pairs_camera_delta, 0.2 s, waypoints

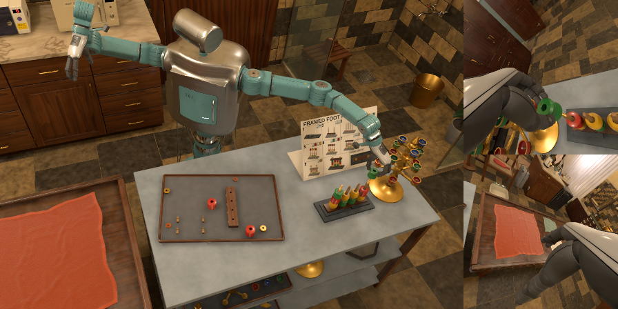R -591 -336 1533, -7 66 75, -35 69 -64, 96, tips 15 -12 123, 21 106 124, 4 106 125. L 611 69 1655, -6 66 75, -80 -48 35, 31, tips 15 -22 124, 24 -68 125, 7 -69 126. Base. Camera 2281, 7 -66 -75

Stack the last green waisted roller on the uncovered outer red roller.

R: position x=+0 y=+0 z=+0 rotation rx=+0.0 ry=+0.0 rz=+0.1 | L: position x=-4 y=+14 z=+12 rotation rx=-0.3 ry=-0.5 rz=+0.4 grip=-15 thumb thumb_x=+1 thumb_y=-20 thumb_z=-5 index index_x=-1 index_y=+9 index_z=-2 middle middle_x=+0 middle_y=+10 middle_z=-3 | base forward=+0 left=+0 turn_left=+0.0
